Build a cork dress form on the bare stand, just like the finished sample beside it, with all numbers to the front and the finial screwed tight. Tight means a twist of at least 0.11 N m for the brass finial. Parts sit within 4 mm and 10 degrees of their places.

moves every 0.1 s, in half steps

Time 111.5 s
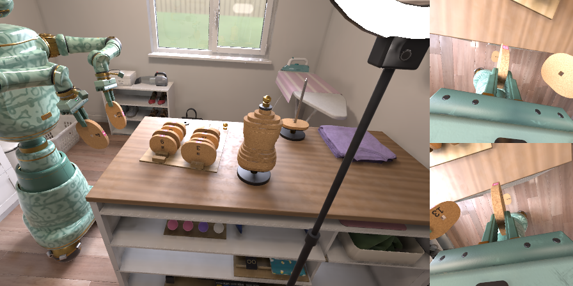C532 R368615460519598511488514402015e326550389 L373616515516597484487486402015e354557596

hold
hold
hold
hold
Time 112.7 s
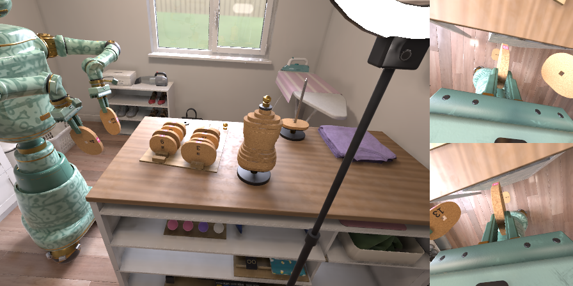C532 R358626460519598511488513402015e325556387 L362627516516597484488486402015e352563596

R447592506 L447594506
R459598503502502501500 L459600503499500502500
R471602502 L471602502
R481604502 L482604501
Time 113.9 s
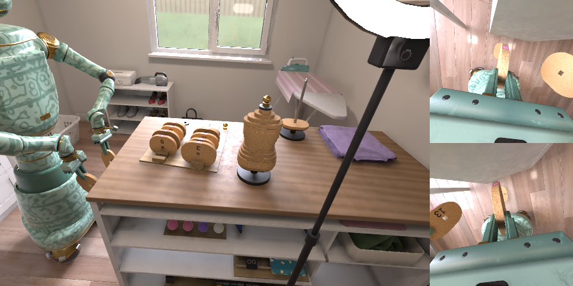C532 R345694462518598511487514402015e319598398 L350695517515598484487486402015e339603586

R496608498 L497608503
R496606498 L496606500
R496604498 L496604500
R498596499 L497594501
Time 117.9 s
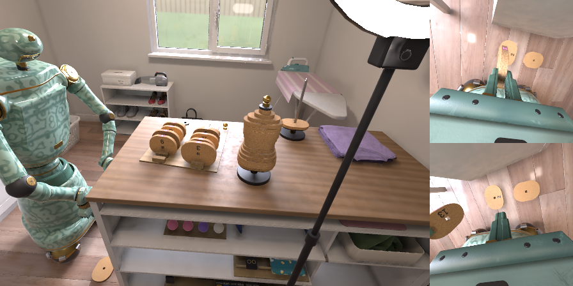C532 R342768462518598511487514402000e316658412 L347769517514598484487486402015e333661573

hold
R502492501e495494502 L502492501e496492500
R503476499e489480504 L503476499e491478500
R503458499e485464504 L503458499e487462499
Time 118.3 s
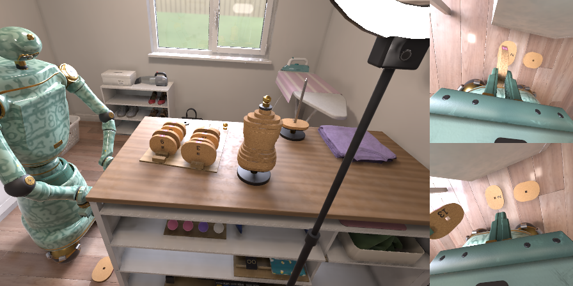C532 R343765462518598511486514402000e315656412 L348767517514598484487486402015e332659573

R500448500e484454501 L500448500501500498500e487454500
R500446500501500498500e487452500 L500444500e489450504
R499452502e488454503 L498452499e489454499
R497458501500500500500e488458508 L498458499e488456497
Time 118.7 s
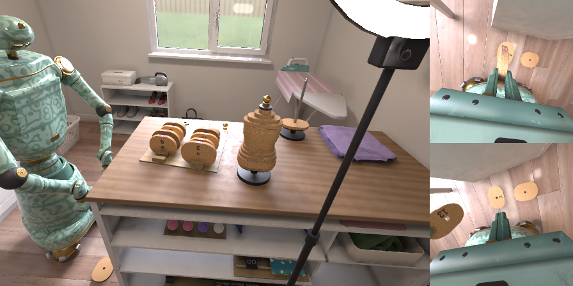C532 R343754461519597511487514402000e312646412 L348756517515598484487486402015e330649573

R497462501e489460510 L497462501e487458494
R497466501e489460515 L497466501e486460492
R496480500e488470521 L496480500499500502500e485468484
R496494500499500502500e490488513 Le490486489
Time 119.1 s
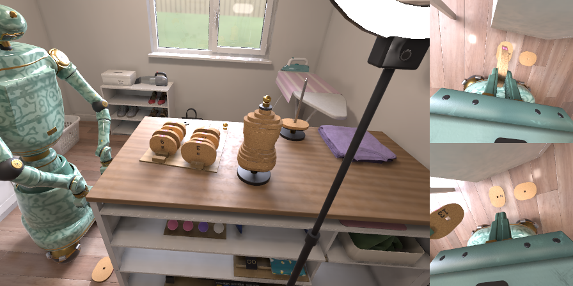C532 R343748462519598511487514402000e309638415 L348749517515598484487486402015e327640571

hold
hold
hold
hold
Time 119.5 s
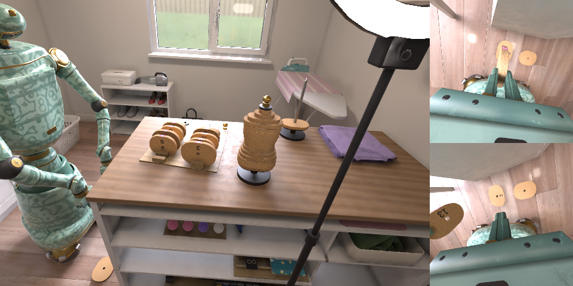C532 R342748462518598511487513402000e309639415 L347749517514598484487486402015e326640571

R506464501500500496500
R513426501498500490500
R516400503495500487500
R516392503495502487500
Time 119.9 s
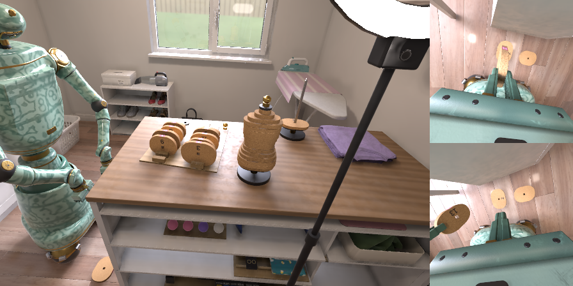C532 R344735462524597509487513402000e308635406 L348749517514598484487486402015e326640571

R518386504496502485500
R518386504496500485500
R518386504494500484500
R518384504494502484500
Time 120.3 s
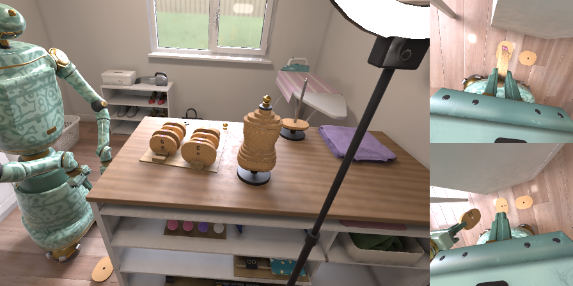C532 R348711463535594506488511401000e308629397 L347749517514598484487485402015e326640571

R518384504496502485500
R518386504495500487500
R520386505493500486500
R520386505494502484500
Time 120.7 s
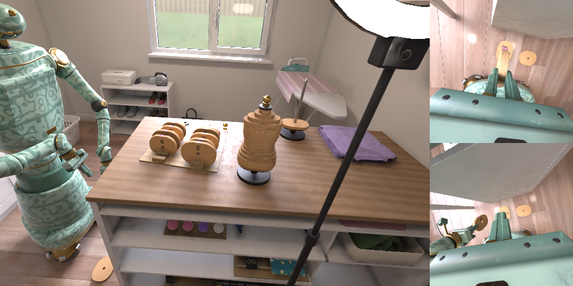C532 R352686464544590503488509401000e310625393 L347749517514598484487485402015e326640571

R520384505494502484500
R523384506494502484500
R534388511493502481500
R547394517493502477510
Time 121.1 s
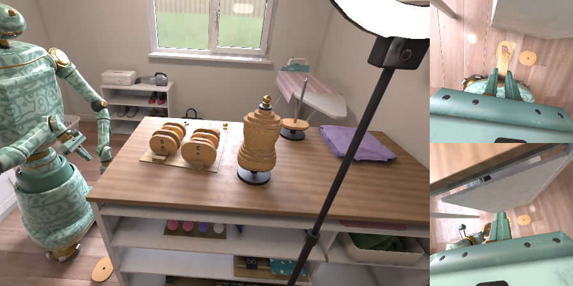C532 R358662465555583499488507401000e315622394 L347749517514598484487486402015e326640571

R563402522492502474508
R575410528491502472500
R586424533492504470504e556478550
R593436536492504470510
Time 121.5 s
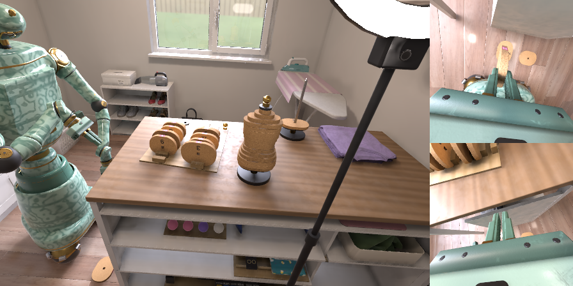C532 R373643471570571493487504401009e326618404 L348749517514598484487486402015e326640571

R599450539493504468500
R604460541493504468505
R606464542493504468500
R604466541493502468506
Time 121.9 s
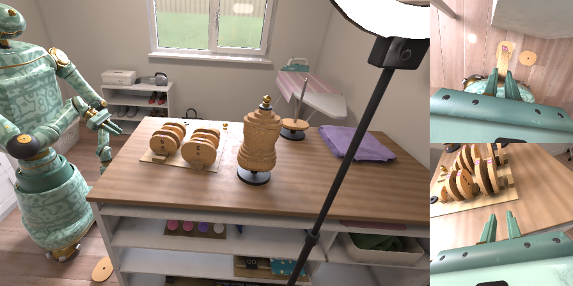C532 R395634479584553487484501401021e336612416 L347749517514598484487486402015e326640571

R604468541493502468500
R600468541494502469503e537458559
R587472535495502473500
R568478529497500479500
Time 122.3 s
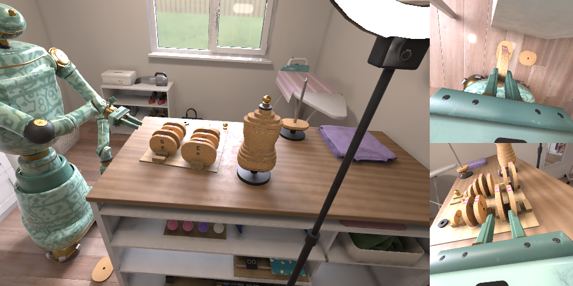C532 R416628488593533482481500402030e344604428 L348749517514598484487485402015e326640571

R538488517497498488500
R513494506
hold
hold
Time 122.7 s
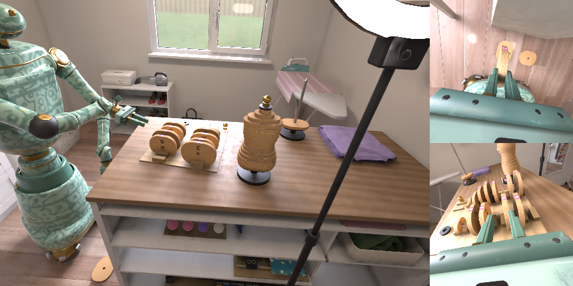C532 R421626490594528482482500402030e345602432 L347749517514598484487485402015e326640571

R503518497501500494500
R508536493499500488500
R509548491499500484500
R509552489497500483500
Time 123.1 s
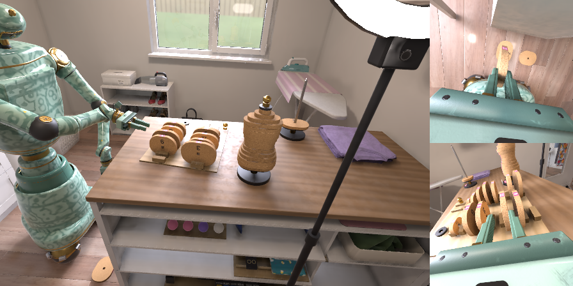C532 R423633489596521482482500402030e344605433 L348749517514598484487485402015e326640571

R512550488497500483500
R517544488496500485500
R525532489499500488500
R533520491499500493497
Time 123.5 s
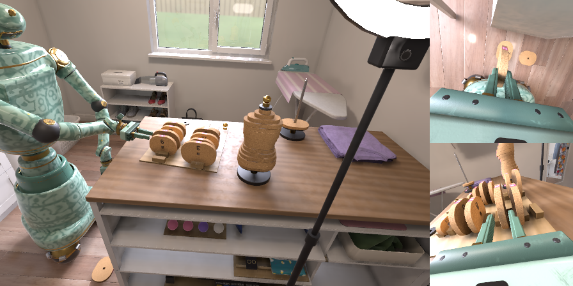C532 R427642486598509482481500402030e342610437 L348749517514598484487486402015e326640571

R535510492
R532502493
R520500496
Re505490502
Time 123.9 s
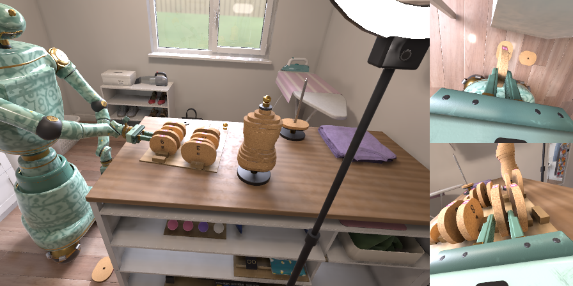C532 R433643485598508481481500402027e343609440 L348749517514598484487485402015e326640571

hold
hold
hold
R498498499500500500473
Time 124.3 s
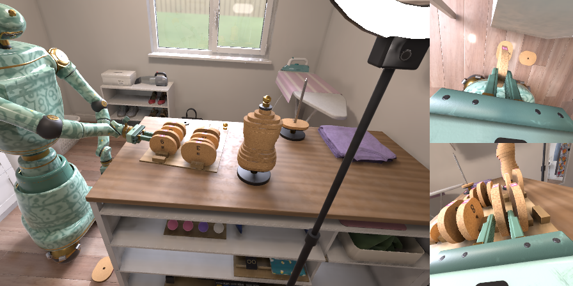C532 R433644485598508482482500402027e343608440 L348749517514598484487485402015e327640571

hold
hold
R500498500
R500496500
R500478500
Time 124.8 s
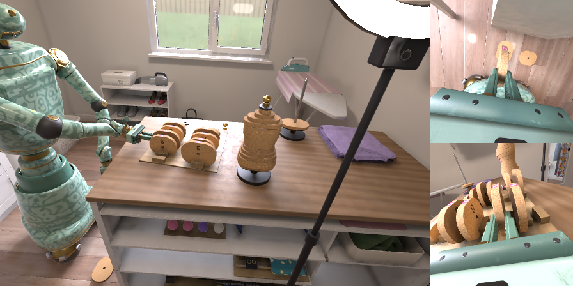C532 R433643485598508482482500402015e343607440 L348749517514598484487485402015e327640571

R496456500
R479440503
R459434508501498503500
R439440509506492511500
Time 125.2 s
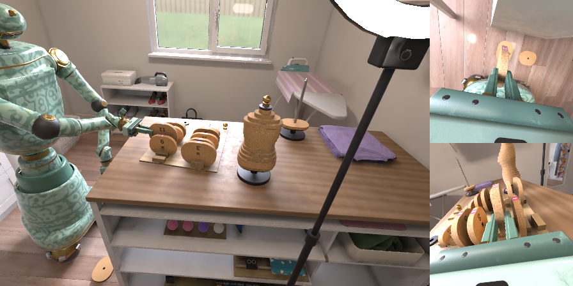C532 R429633486598510482482500402015e345604433 L348749517514598484487485402015e327640571

R425450510511488520500e497484435
R427466506513484526500e495482438
R438478507513484530500
R446488504513482530500
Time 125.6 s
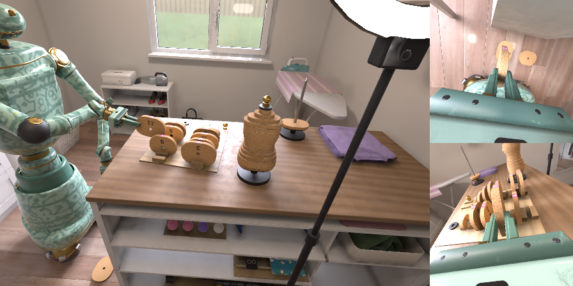C532 R415625487596529494492506400015e344601420 L347749517514598484487485402015e326640571

R446490502514482533500
R443492500514482533500
R441492499514482533500
R439496499512484532500
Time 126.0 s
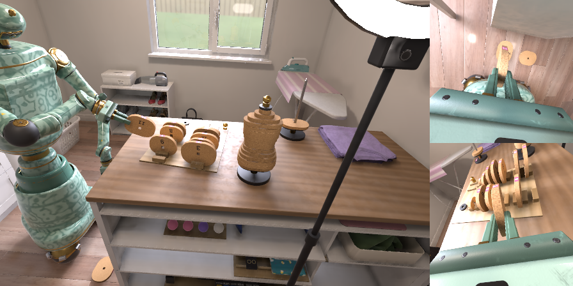C532 R403623487586550510503515401015e342597410 L347749517514598484487485402015e326640571

R435498497513484534500
R433498493511486534500
R429500487510486535500
R422506482509488537500
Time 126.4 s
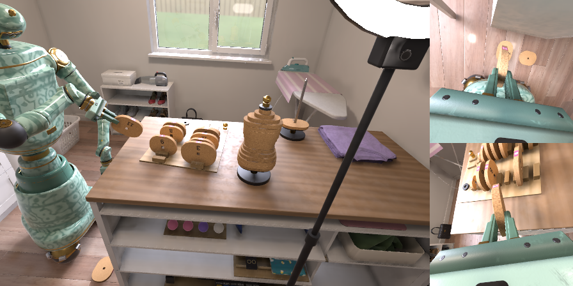C532 R389623485570568524509525404015e339593401 L347749517514598484487485402015e326640571

R416512477507490538500
R409520467502492538500
R403528458498494539500
R403544451494498537500
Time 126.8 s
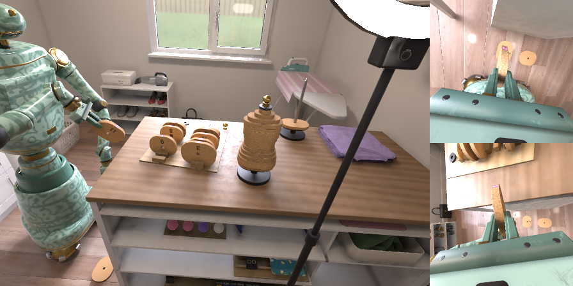C532 R370626478548583529507529405015e333589391 L348749517514598484487485402015e326640571

R408560451493502534500
R421580457493502530500
R437594465494502523500
R454604475494504517500
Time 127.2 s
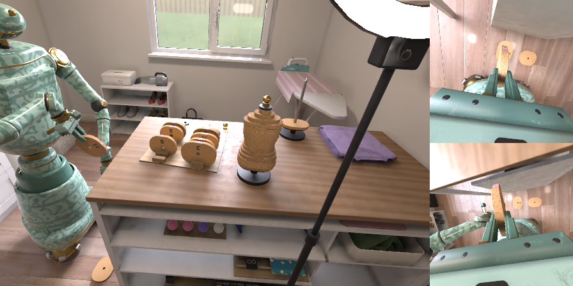C532 R354642469530592525501526403015e325594384 L347749517514598484487485402015e326640571

R471608482495504511500
R481610489498504505500
R488612492498504504500
R492610494497504503500
